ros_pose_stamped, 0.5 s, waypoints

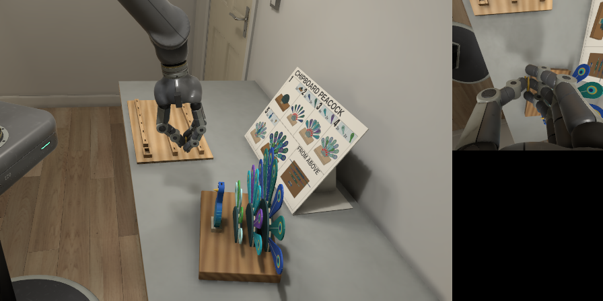R 441 265 181, 17 7 -98, 93 32 18, 0, tips 0 -12 175, 30 4 176, 0 10 178, -30 2 176. Base. Camera 672 -567 694, -12 84 -53, 97 21 11
pose: {position: {x: 0.4409, y: 0.2650, z: 0.1808}, orientation: {x: 0.577, y: 0.811, z: 0.077, w: 0.051}}
gripper: {position: 0.0000}
thumb: {thumb_x: 0.0000, thumb_y: -0.0121, thumb_z: 0.1748}
index: {index_x: 0.0303, index_y: 0.0040, index_z: 0.1762}
middle: {middle_x: 0.0000, middle_y: 0.0095, middle_z: 0.1783}
ring: {ring_x: -0.0303, ring_y: 0.0025, ring_z: 0.1761}
base: {forward: 0.0000, left: 0.0000, turn_left: 0.000}

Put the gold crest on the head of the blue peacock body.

pose: {position: {x: 0.5369, y: 0.1670, z: 0.2144}, orientation: {x: 0.607, y: 0.789, z: 0.073, w: 0.054}}
thumb: {thumb_x: 0.0000, thumb_y: -0.0055, thumb_z: 0.1717}
index: {index_x: 0.0303, index_y: 0.0047, index_z: 0.1762}
middle: {middle_x: 0.0000, middle_y: 0.0013, middle_z: 0.1753}
ring: {ring_x: -0.0303, ring_y: 0.0027, ring_z: 0.1761}
